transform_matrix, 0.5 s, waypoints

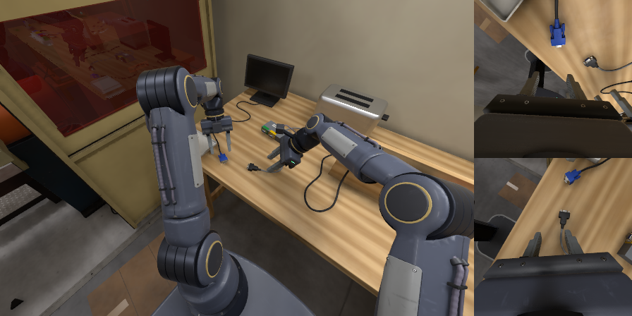R 464 241 947, -25 48 -84, 84 54 6, 47. L 394 427 953, -26 -37 -89, 76 -65 4, 55. Camera 34 51 1503, 51 41 -76, 63 -78 0
right matrix: -0.486 0.839 -0.246 0.464 0.690 0.541 0.481 0.241 0.536 0.064 -0.842 0.947; gripper: 0.047
left matrix: 0.595 0.760 -0.260 0.394 0.668 -0.648 -0.365 0.427 -0.446 0.044 -0.894 0.953; gripper: 0.055

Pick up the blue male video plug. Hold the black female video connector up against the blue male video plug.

right matrix: -0.251 0.945 -0.212 0.471 0.724 0.328 0.607 0.299 0.643 -0.001 -0.766 0.894
left matrix: 0.415 0.872 -0.260 0.421 0.739 -0.489 -0.463 0.444 -0.531 0.000 -0.847 0.894
